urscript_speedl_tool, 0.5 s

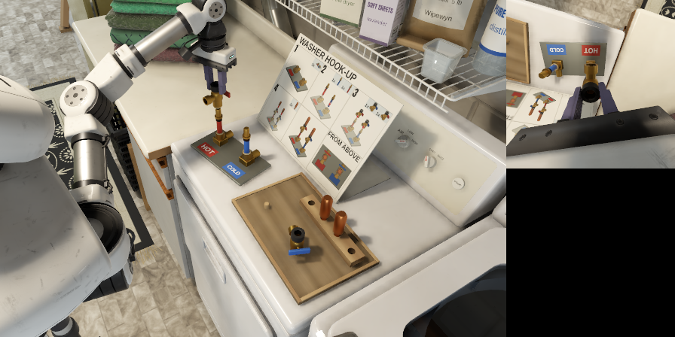R -100 611 946, 1 100 1, -83 1 55, 30. Base. Camera 1730, 0 70 72, 100 0 0

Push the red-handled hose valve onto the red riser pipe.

speedl(in_tool([0.001, 0.000, 0.049, 0.00, 0.00, -0.01]), a=5)
rq_move(255)
set_base([0.000, 0.000, 0.000])
